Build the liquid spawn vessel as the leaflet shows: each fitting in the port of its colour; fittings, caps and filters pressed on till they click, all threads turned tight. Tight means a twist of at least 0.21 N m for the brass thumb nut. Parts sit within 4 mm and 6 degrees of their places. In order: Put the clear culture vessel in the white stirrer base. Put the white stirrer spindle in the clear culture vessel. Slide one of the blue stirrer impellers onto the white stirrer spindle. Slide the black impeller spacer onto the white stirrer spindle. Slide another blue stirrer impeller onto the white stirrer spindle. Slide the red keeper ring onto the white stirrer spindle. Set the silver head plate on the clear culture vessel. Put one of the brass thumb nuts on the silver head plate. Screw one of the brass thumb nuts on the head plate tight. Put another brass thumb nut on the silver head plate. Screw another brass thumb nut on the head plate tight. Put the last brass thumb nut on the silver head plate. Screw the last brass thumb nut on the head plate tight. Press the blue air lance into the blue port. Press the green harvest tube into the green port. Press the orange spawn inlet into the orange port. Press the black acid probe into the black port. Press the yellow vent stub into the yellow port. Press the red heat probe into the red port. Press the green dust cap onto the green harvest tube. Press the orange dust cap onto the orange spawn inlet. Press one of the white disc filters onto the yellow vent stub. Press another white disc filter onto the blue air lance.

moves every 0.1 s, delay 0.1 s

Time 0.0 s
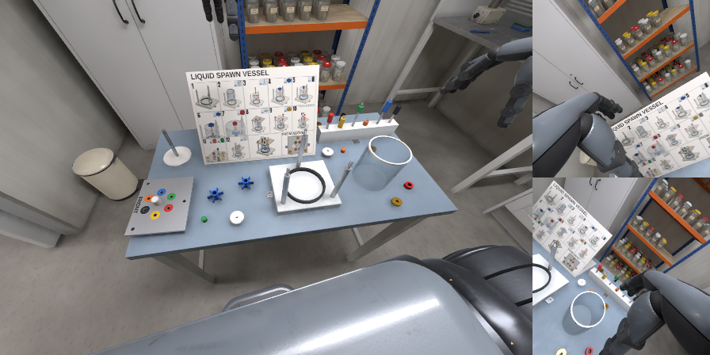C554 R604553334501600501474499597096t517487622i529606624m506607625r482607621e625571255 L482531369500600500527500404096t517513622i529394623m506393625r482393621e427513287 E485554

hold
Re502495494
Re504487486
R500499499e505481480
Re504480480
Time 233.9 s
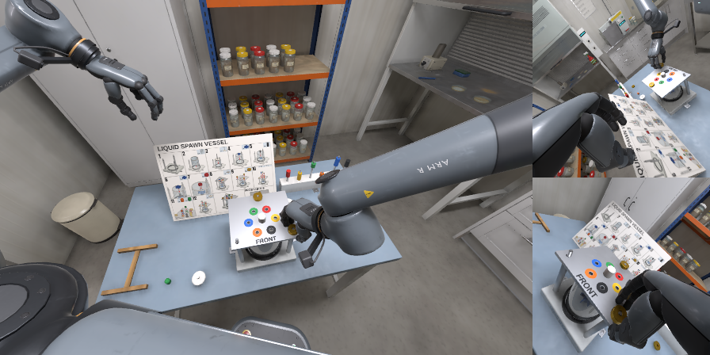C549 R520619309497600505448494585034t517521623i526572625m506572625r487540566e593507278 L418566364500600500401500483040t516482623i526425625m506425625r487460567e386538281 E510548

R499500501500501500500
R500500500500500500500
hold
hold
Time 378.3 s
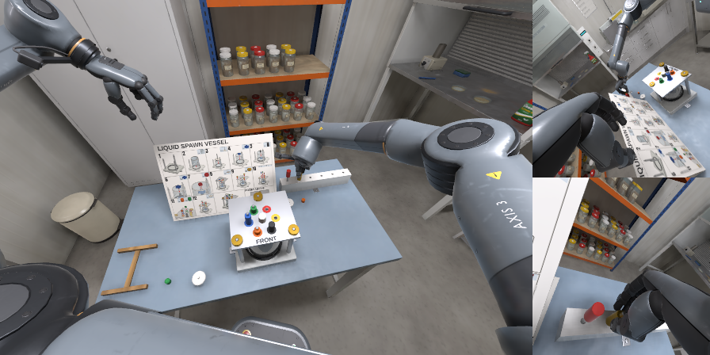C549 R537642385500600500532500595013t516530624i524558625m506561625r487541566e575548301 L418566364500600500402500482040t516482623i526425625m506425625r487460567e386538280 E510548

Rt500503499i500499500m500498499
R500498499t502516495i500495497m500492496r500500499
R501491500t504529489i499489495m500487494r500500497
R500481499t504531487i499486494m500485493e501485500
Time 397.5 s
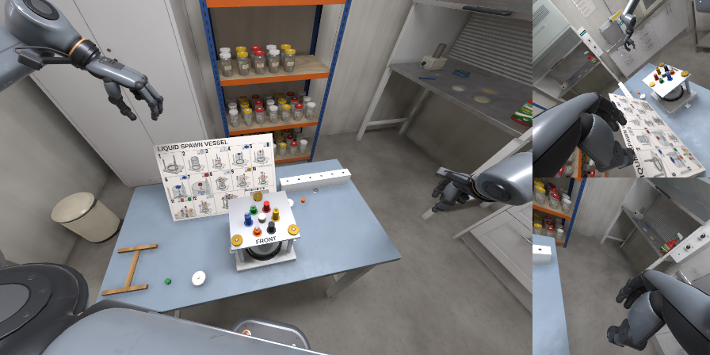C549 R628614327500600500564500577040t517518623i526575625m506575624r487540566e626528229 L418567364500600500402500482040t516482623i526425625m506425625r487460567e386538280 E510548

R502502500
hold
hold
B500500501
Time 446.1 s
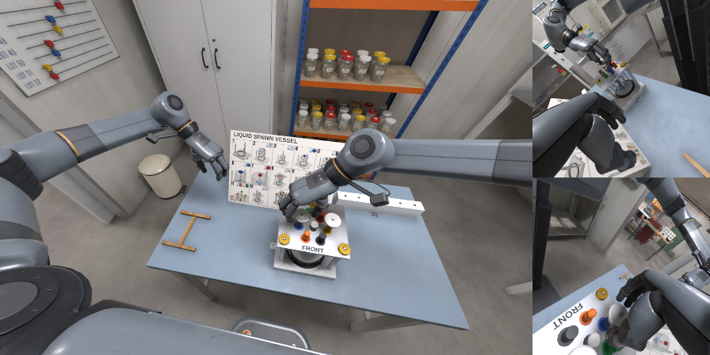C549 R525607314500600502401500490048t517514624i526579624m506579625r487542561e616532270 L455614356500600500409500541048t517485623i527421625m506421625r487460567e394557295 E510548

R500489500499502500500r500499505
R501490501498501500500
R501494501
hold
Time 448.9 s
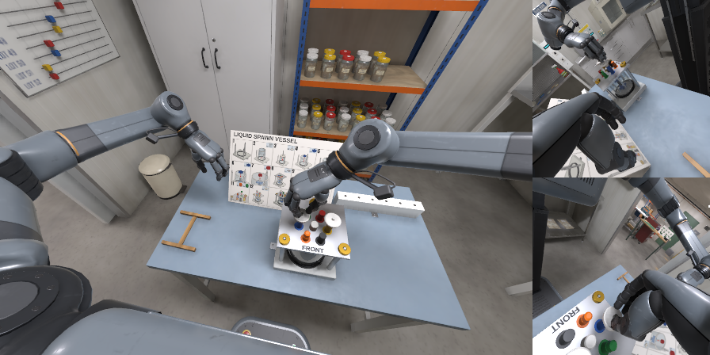C549 R526603314500600500400500492012t517533623i525561625m506561625r487540567e616531269 L455614356500600500409500541048t517485623i527421625m506421625r487460567e394557296 E510548

R500509500
R500511500
R500511500
R501515500
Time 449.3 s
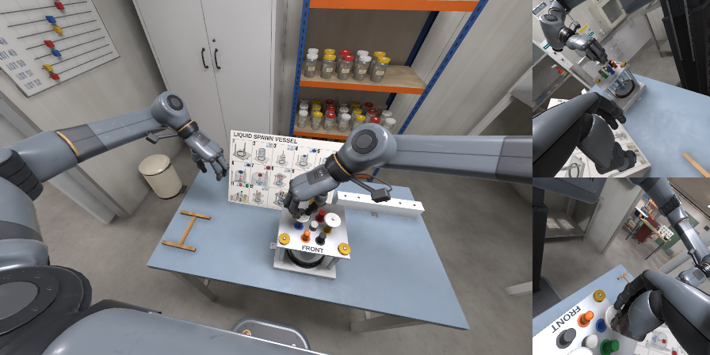C549 R525606315499600501400500492012t517532623i525561625m506561624r487540567e615532270 L455614356500600500409500541048t517485623i527421625m506421625r487460567e394557296 E510548

R501518500i500501500
R501519500
R501519500499499500500
hold
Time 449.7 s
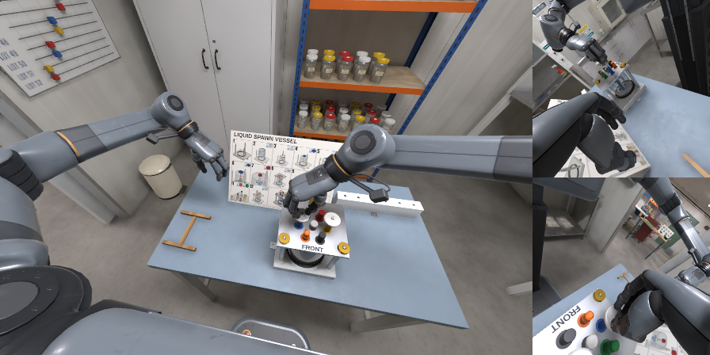C549 R525606315500600501400500492013t517531623i525560624m506561624r487540567e615532271 L455614357500600500409500541048t517485623i527421625m506421625r487460567e394557297 E510548

Rt500503500i500500501m500499500
R502516500t501505499i500499500r500500499
R503500500t500497501i501507501m500506501
R506482501t500483501i502520501m500520501r500501500
R518469503t500473500i503527500m500526500r500500501
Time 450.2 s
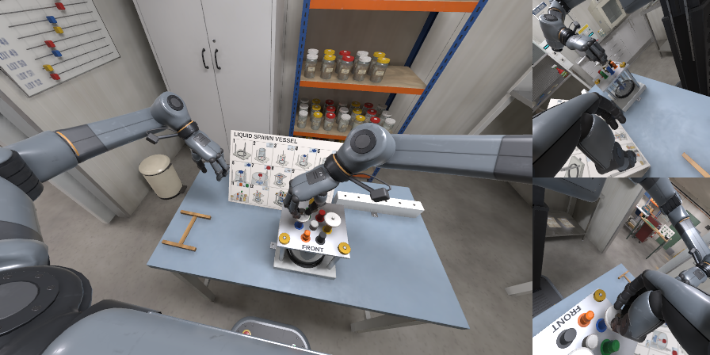C549 R526602314500600500400500491025t517527624i525568625m506568625r487540566e616531268 L455614356500600500409500541048t517485623i527421625m506421625r487460567e394557295 E510548

R534469503t500477499i502522499m500522499
R549481503
R558493505t500494500
R561501508i500501500e511501471
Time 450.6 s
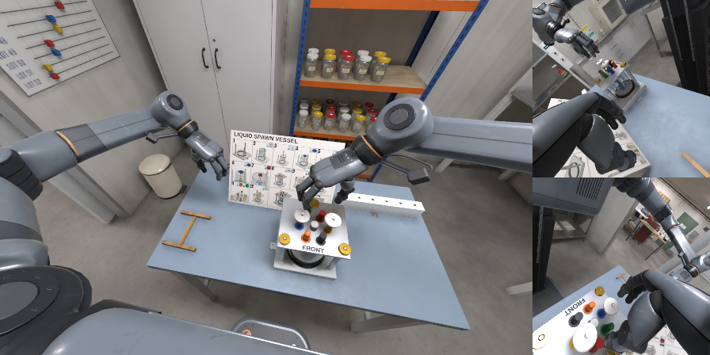C549 R543594316500600501400500491068t517505623i527590624m506589624r487540567e623530256 L455614356500600500409500541048t517485623i527421625m506421625r487460567e394557296 E510548

R560506509e508501477
R560509508
R559511507
R560512506
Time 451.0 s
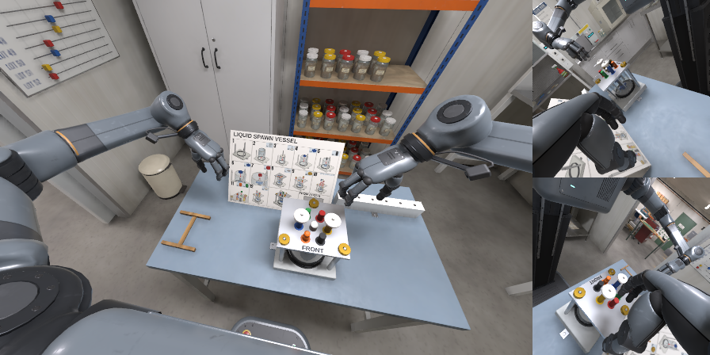C549 R573597319499600500400499491070t517503624i528590624m506590624r487540567e626531246 L455614356500600500409500541048t517485623i527421625m506421625r487460567e394557295 E510548

R560513507
R560515507
R558516507
R557518507e499506509
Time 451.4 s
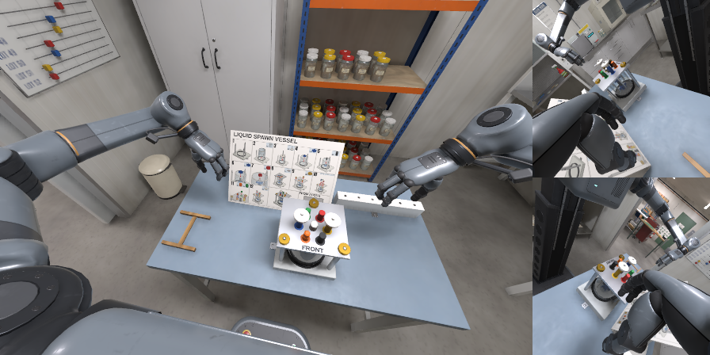C549 R596602322499600500400499491070t517503624i528590624m506590624r487540567e627535246 L455614356500600500409500541048t517485623i527421625m506421625r487460567e394557295 E510548

R556519507
R553518507
R547518506
R534516504
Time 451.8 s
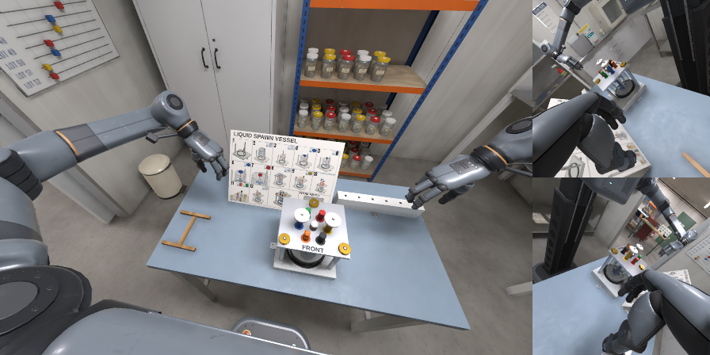C549 R620610325499600500400499491070t517503624i528590624m506590624r487540567e626539252 L455614356500600500409500541048t517485623i527421625m506421625r487460567e394556295 E510548

R520513503
R509507502
hold
hold
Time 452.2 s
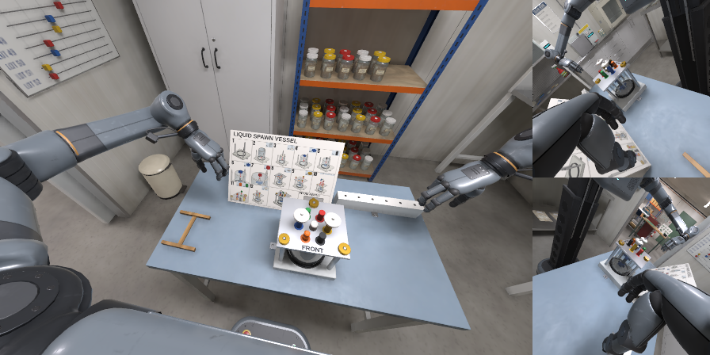C549 R628614326500600500400500491070t517503624i528590624m506590624r487540567e625542255 L455614356500600500409500541048t517485623i527421625m506421625r487460567e394556295 E510548

hold
hold
hold
hold
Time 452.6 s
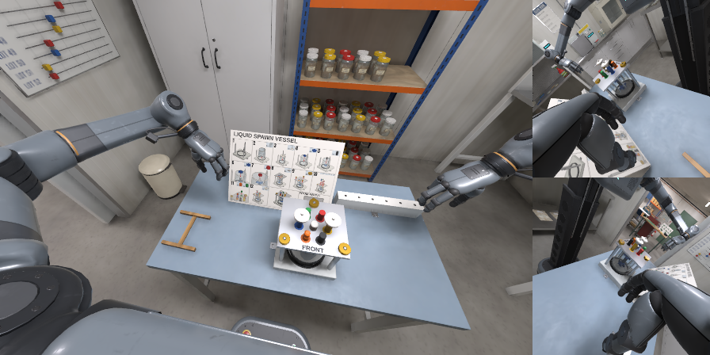C549 R628614326500600500400500491070t517503624i528590624m506590624r487540567e625542255 L455614356500600500409500541048t517485623i527421625m506421625r487460567e394556296 E510548

hold
hold
hold
hold
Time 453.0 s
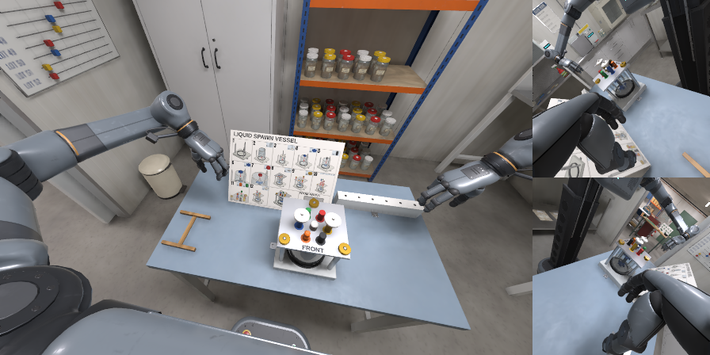C549 R628614326500600500400500491070t517503624i528590624m506590624r487540567e625542255 L455614356500600500409500541048t517485623i527421625m506421625r487460567e394556296 E510548

hold
hold
hold
hold
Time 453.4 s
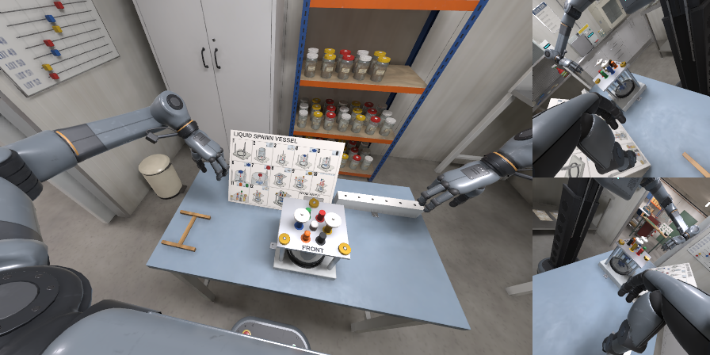C549 R628614326500600500400500491070t517503624i528590624m506590624r487540567e625542255 L455614356500600500409500541048t517485623i527421625m506421625r487460567e394556296 E510548

done
